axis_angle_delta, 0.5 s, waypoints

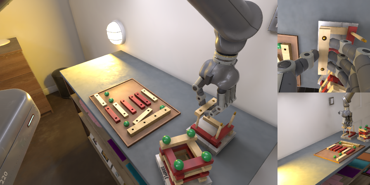R 674 183 139, -2 6 -100, 44 -89 -6, 17, tips 0 -22 176, 30 19 178, 0 19 178, -30 19 178. Base. Camera 366 -194 531, 12 79 -60, 98 -20 -6

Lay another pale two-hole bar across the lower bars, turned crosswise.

position: 0.0 0.1 -0.9; rotation: -0.92 -0.39 0.00 4.3; gripper: 0.2; thumb: 0.0 1.2 -0.4; index: 0.0 -0.7 -0.2; middle: 0.0 -0.6 -0.2; ring: 0.0 -0.6 -0.2
base: 0.0 0.0 0.0
